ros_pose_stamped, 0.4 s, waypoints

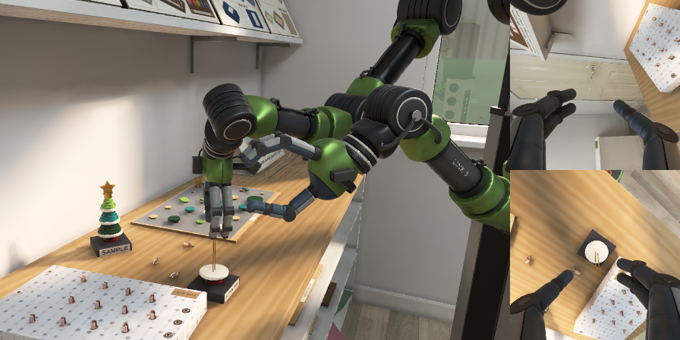R 580 134 944, 3 1 -100, -32 95 0, 62, tips 0 -40 145, 12 39 147, -12 39 146. L 507 338 1092, 96 26 -13, -13 -3 -99, 53, tips 0 35 145, 12 -35 146, -12 -35 146. Base. Camera 512 907 1265, -1 -96 -26, -100 0 4
right_pose: {position: {x: 0.5802, y: 0.1344, z: 0.9445}, orientation: {x: -0.164, y: 0.986, z: 0.004, w: 0.014}}
right_gripper: {position: 0.0618}
right_thumb: {thumb_x: 0.0000, thumb_y: -0.0399, thumb_z: 0.1453}
right_index: {index_x: 0.0115, index_y: 0.0391, index_z: 0.1465}
right_middle: {middle_x: -0.0115, middle_y: 0.0389, middle_z: 0.1464}
left_pose: {position: {x: 0.5067, y: 0.3380, z: 1.0922}, orientation: {x: -0.597, y: 0.457, z: -0.401, w: 0.523}}
left_gripper: {position: 0.0530}
left_thumb: {thumb_x: 0.0000, thumb_y: 0.0354, thumb_z: 0.1453}
left_index: {index_x: 0.0115, index_y: -0.0347, index_z: 0.1464}
left_middle: {middle_x: -0.0115, middle_y: -0.0347, middle_z: 0.1464}
base: {forward: 0.0000, left: 0.0000, turn_left: 0.000}

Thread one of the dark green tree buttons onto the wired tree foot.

right_pose: {position: {x: 0.5702, y: 0.0844, z: 0.9745}, orientation: {x: -0.176, y: 0.981, z: 0.012, w: 0.077}}
right_gripper: {position: 0.0621}
right_thumb: {thumb_x: 0.0000, thumb_y: -0.0394, thumb_z: 0.1453}
right_index: {index_x: 0.0115, index_y: 0.0398, index_z: 0.1465}
right_middle: {middle_x: -0.0115, middle_y: 0.0386, middle_z: 0.1463}
left_pose: {position: {x: 0.5064, y: 0.3371, z: 1.0924}, orientation: {x: -0.599, y: 0.460, z: -0.401, w: 0.519}}
left_gripper: {position: 0.0533}
left_thumb: {thumb_x: 0.0000, thumb_y: 0.0358, thumb_z: 0.1453}
left_index: {index_x: 0.0115, index_y: -0.0343, index_z: 0.1462}
left_middle: {middle_x: -0.0115, middle_y: -0.0343, middle_z: 0.1462}
base: {forward: -0.0007, left: 0.0002, turn_left: 0.001}
